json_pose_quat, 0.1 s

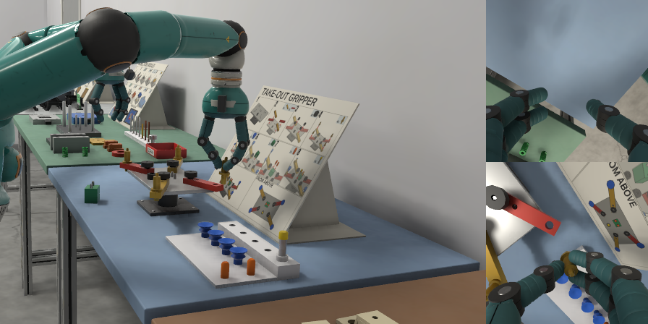R 566 -218 987, 1 0 -100, 90 -43 1, 2, tips 0 -10 145, 12 10 147, -12 8 147. L 392 335 1005, 0 0 -100, -78 -63 0, 41, tips 0 30 145, 12 -29 146, -12 -29 146. Base. Camera 250 -1367 1217, 29 94 -19, 96 -29 5
{"right": {"position": [0.566, -0.218, 0.987], "rotation": [0.001, 0.847, 0.532, 0.005], "gripper": 0.002, "thumb": [0.000, -0.010, 0.145], "index": [0.012, 0.010, 0.147], "middle": [-0.012, 0.008, 0.147]}, "left": {"position": [0.392, 0.335, 1.005], "rotation": [0.000, -0.902, 0.432, 0.002], "gripper": 0.041, "thumb": [0.000, 0.030, 0.145], "index": [0.012, -0.029, 0.146], "middle": [-0.012, -0.029, 0.146]}, "base": [0.000, 0.000, 0.000]}

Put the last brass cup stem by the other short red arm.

{"right": {"position": [0.561, -0.181, 0.986], "rotation": [-0.003, 0.847, 0.532, 0.003], "gripper": 0.000, "thumb": [0.000, -0.005, 0.143], "index": [0.012, 0.004, 0.145], "middle": [-0.012, 0.005, 0.145]}, "left": {"thumb": [0.000, 0.029, 0.146], "middle": [-0.012, -0.028, 0.147]}}
